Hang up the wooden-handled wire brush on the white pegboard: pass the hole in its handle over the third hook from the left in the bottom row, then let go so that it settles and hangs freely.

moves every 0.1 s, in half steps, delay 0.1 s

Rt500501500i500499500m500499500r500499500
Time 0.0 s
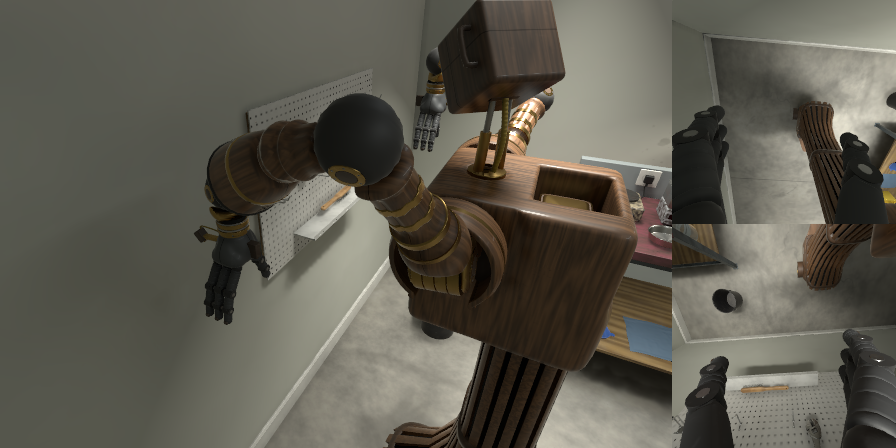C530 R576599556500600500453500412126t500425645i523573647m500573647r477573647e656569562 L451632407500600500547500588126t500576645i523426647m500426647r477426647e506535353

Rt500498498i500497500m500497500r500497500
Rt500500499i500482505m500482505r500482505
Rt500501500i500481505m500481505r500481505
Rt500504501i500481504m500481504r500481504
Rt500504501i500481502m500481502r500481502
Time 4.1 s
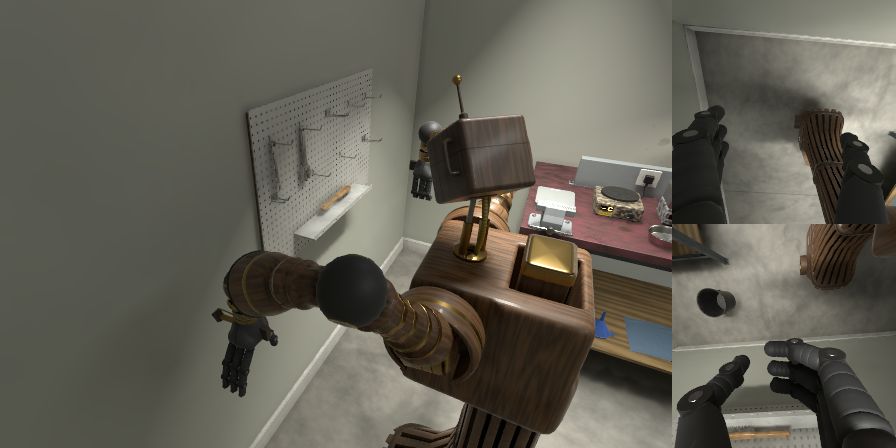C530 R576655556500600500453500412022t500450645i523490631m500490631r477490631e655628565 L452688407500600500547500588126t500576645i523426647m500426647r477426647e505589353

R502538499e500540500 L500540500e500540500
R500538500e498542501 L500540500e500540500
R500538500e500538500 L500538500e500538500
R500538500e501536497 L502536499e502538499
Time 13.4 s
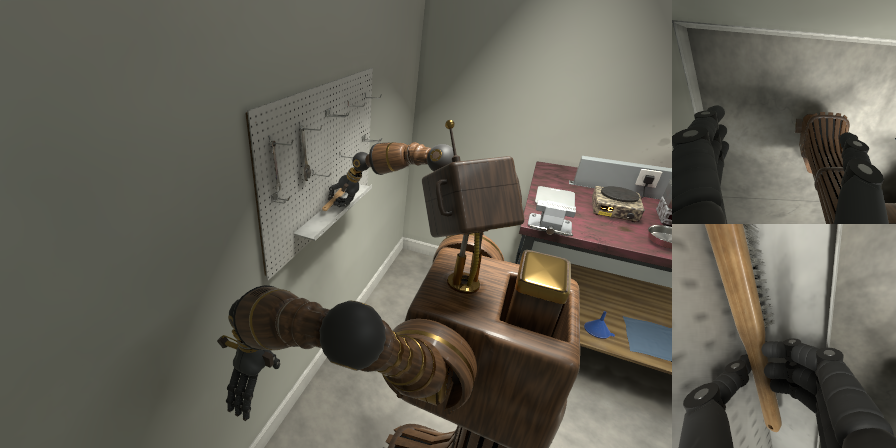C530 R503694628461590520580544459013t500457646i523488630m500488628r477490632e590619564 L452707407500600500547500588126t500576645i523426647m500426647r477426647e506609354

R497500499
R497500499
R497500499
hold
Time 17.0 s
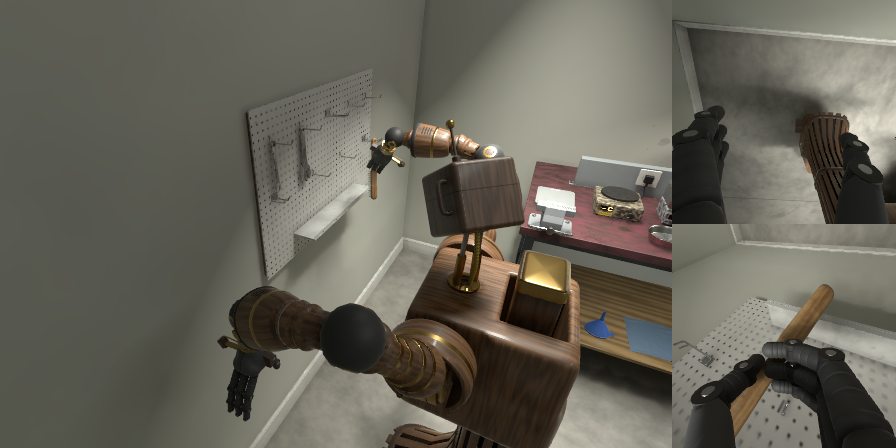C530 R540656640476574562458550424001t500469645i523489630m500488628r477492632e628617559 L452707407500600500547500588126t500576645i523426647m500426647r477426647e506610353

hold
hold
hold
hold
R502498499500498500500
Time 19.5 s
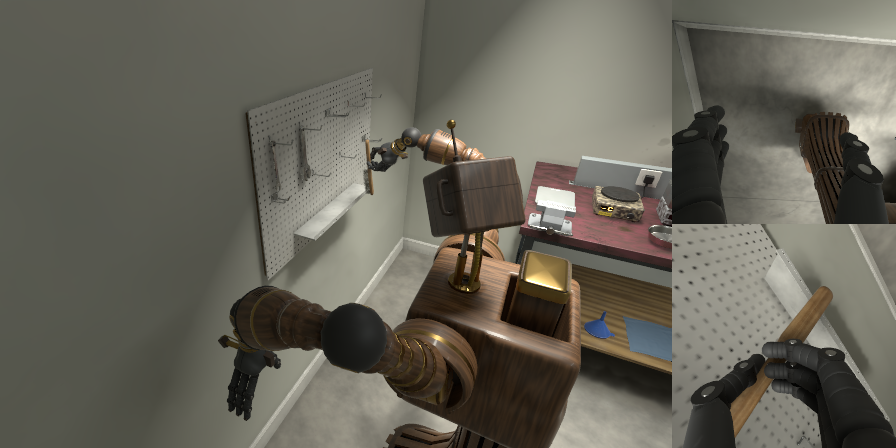C530 R538656641439567543527568431001t500469645i523489630m500488628r477492632e642638569 L452707407500600500547500588126t500576645i523426647m500426647r477426647e506610353

R498500504510474500500
R501498504508476502500
R503496505508476502500
R504496507508474502500
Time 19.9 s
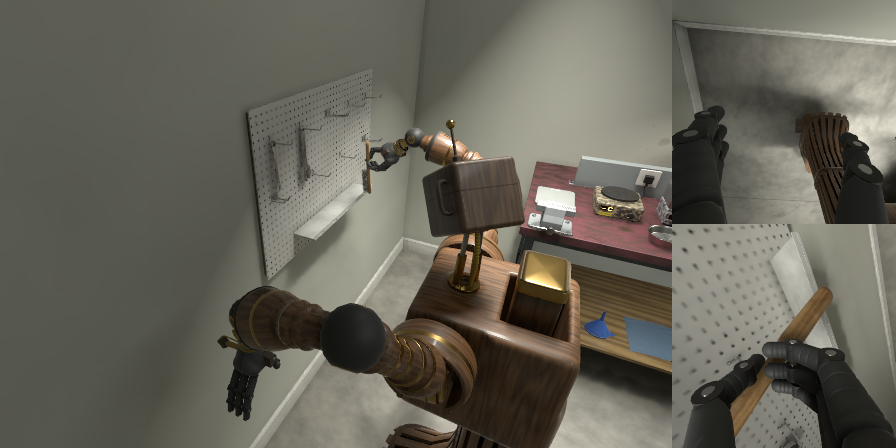C530 R537656642431564535538572443001t500469645i523489630m500488628r477492632e642643571 L452707407500600500547500588126t500576645i523426647m500426647r477426647e506610353

R506496508508474502500
R507496510511474502500
R504498509509474503500
R502498511508476504500
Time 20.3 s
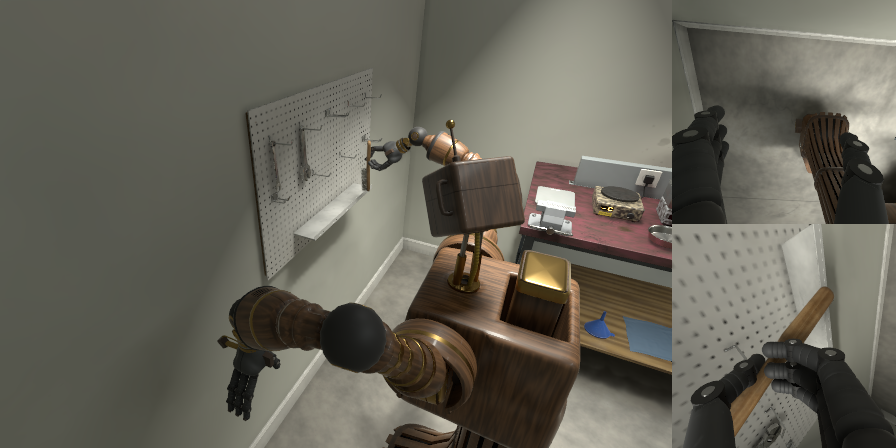C530 R538656644424561524548577457001t500469645i523489630m500488628r477492632e641644572 L452707407500600500547500588126t500576645i523426647m500426647r477426647e506609353

R501498512509476503500
R501498512509476503500
R498498511508478504500
R495504511505480504500 L498500501
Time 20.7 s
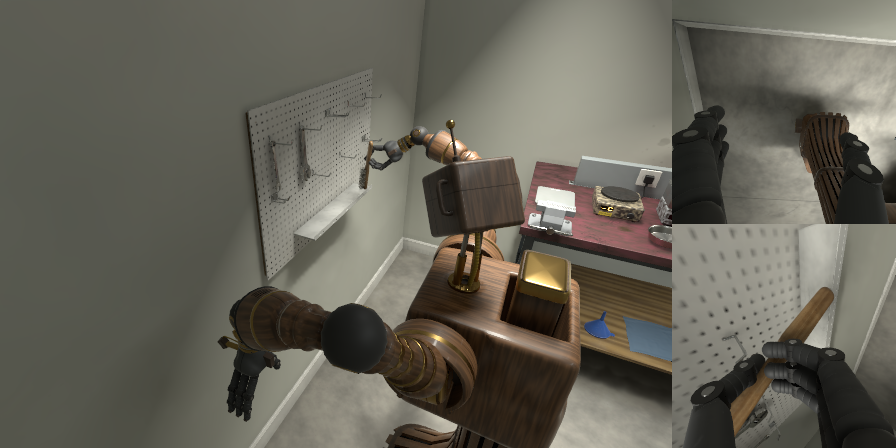C530 R538655646419557513552580471001t500469645i523489630m500488628r477492632e635641573 L452707406500600500547500588126t500576645i523426647m500426647r477426647e506609353

R492508510504484502500
R492510506504486502500 L500500500
R490510500504490502500
R488514496504494502500
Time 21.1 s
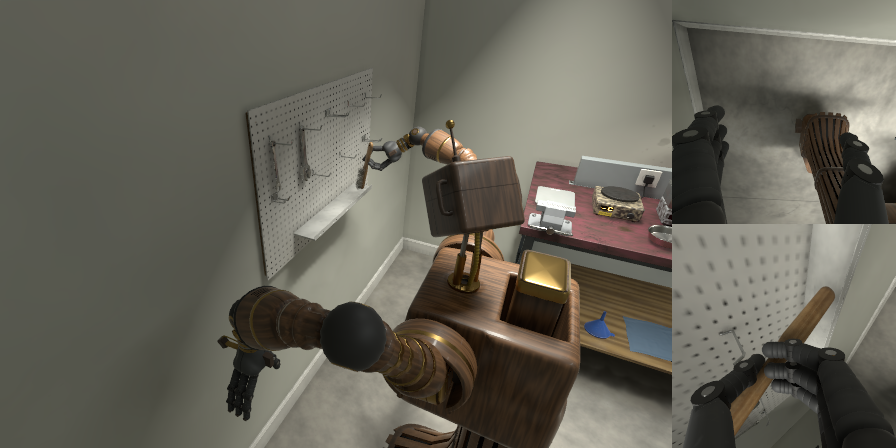C530 R536658648417555505554582480001t500469645i523489630m500488628r477492632e630639574 L451707407500600500547500588126t500576645i523426647m500426647r477426647e506609353

R487514495501496502500
R488514493501496502500
R488510493
R492508496
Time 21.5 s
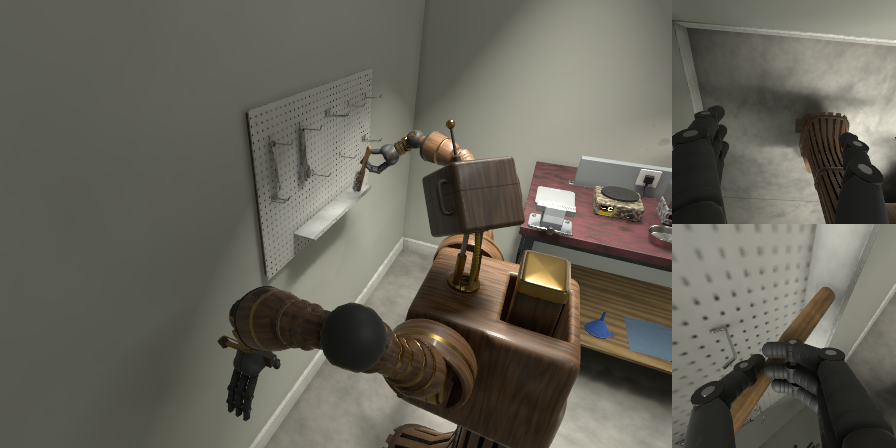C530 R533661647416554503553583483001t500469645i523489630m500488628r477492632e629639574 L451707407500600500547500588126t500576645i523426647m500426647r477426647e506610353

R497504495500500500500
R499502496 L502498499
R498502497
R493504497
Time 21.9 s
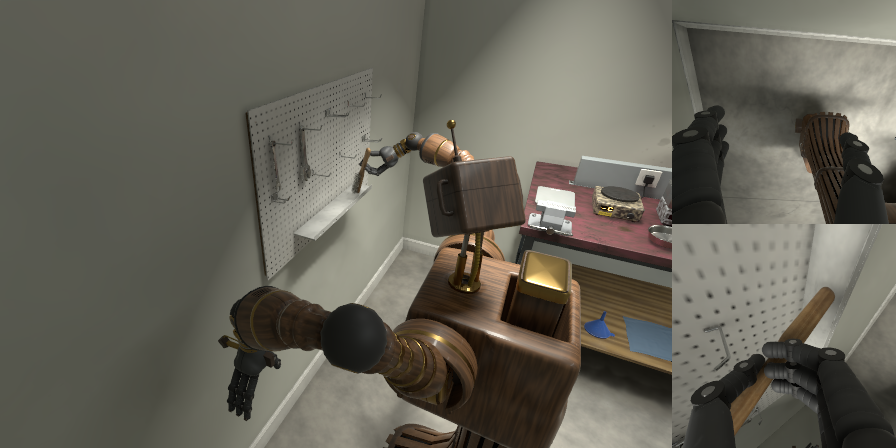C530 R532662646416554503553583483001t500469645i523489630m500488628r477492632e630640574 L452707407500600500547500588126t500576645i523426647m500426647r477426647e506610353

hold
hold
hold
L502498499
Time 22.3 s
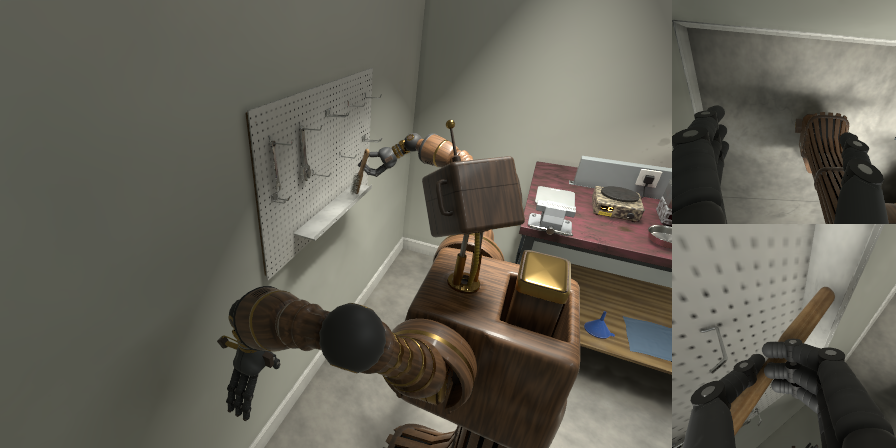C530 R531663645416555503553583483001t500469645i523489630m500488628r477492632e630640574 L451707407500600500547500588126t500576645i523426647m500426647r477426647e506610353

hold
R503498501 L500500500
hold
R498500497
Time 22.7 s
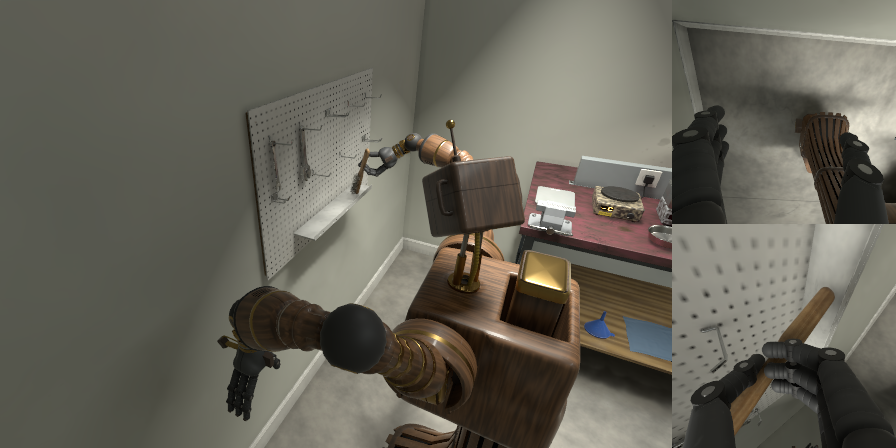C530 R532663646416554503553583483001t500469645i523489630m500488628r477492632e630640574 L451707407500600500547500588126t500576645i523426647m500426647r477426647e506610353

R494502494501498497500
R494498492502498496500
R491498490502498496500
R488502489504498495500 L498500501
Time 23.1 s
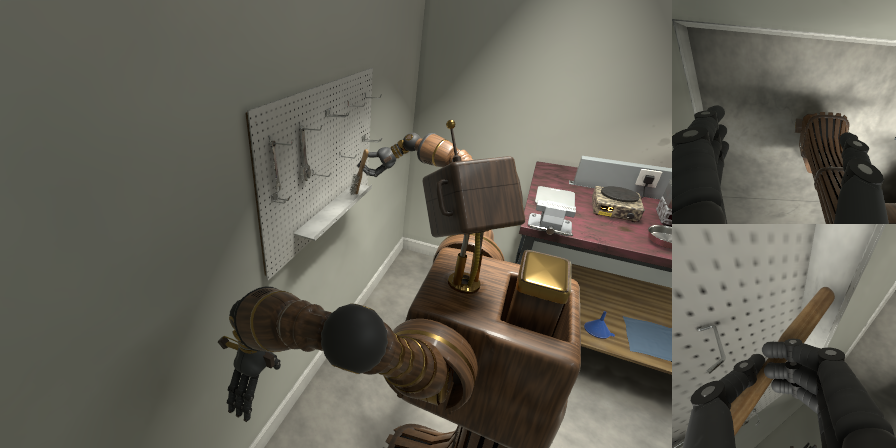C530 R530663644417556502555582485001t500469645i523489630m500488628r477492632e628638574 L452707406500600500547500588126t500576645i523426647m500426647r477426647e506609353

R485502488506498494500
R483502482506496491500
R480504477507494488500
R477506477510492486500 L500500500
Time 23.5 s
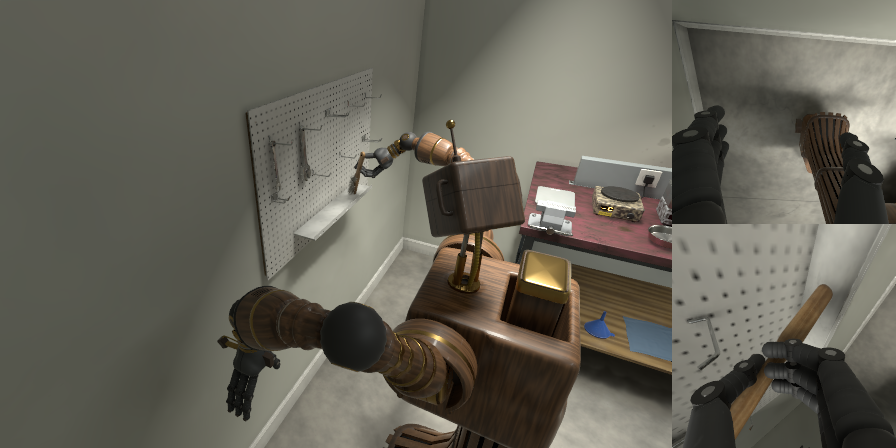C530 R527664641421561503560579490001t500469645i523489630m500488628r477492632e626634573 L452707407500600500547500588126t500576645i523426647m500426647r477426647e506609353

R475508474512492485500
R474508472512494485500
R474506472510494486500 L502498499
R477506470512492485500
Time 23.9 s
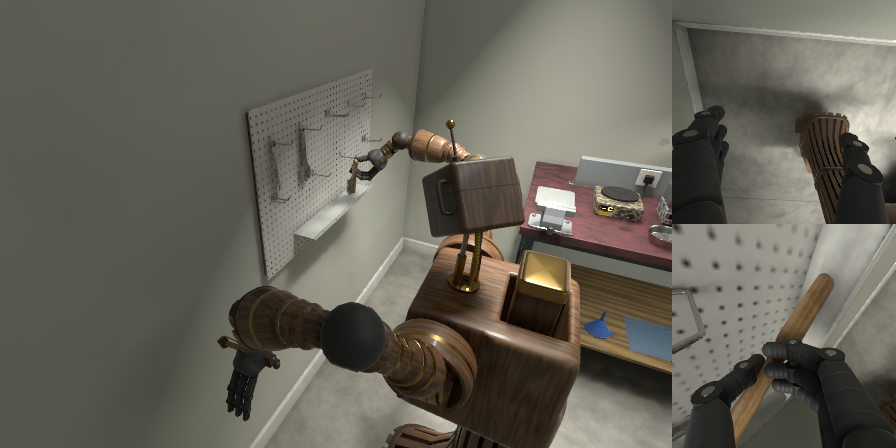C530 R521666635428569504569572500001t500469645i523489630m500488628r477493632e621628570 L451707407500600500547500588126t500576645i523426647m500426647r477426647e506609353

R479504469512492485500
R480504470512494485500
R478510471513494484500 L500500500
R474514472515494483500 L497500499
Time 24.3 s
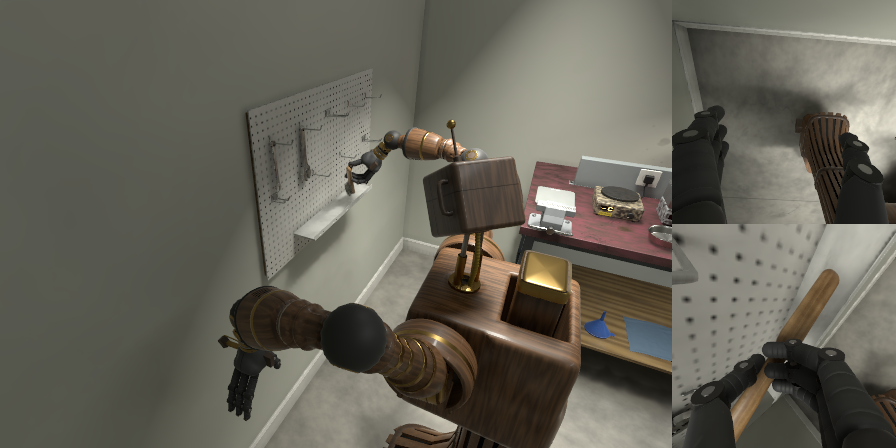C530 R517667629436577508577563510001t500469645i523489630m500488628r477493632e616622566 L452707407500600500547500588126t500576645i523426647m500426647r477426647e506610353

R475516474517494482500 L499500498
R480518477517494482500
R486520483517494482500
R489524491517494482500
